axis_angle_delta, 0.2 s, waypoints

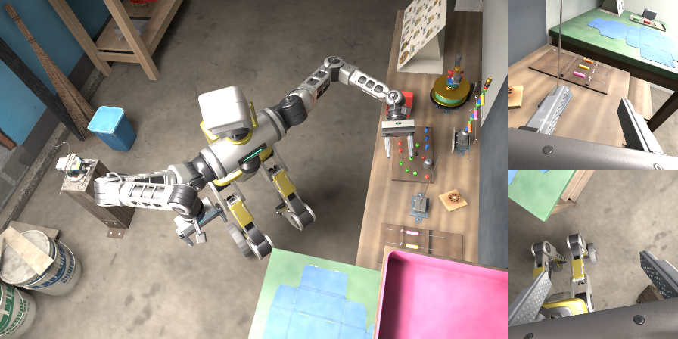R 298 -272 353, 0 0 -100, 0 -100 0, 110. L 386 429 166, 75 -58 -31, -61 -79 0, 63. Base. Camera 863 -241 1388, -52 16 -84, 55 82 -19

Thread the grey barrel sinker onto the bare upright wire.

right position: 0.0 0.0 0.0
left position: 0.3 2.0 -0.4; rotation: 0.12 0.20 0.97 9.5
base: 0.0 0.0 0.0
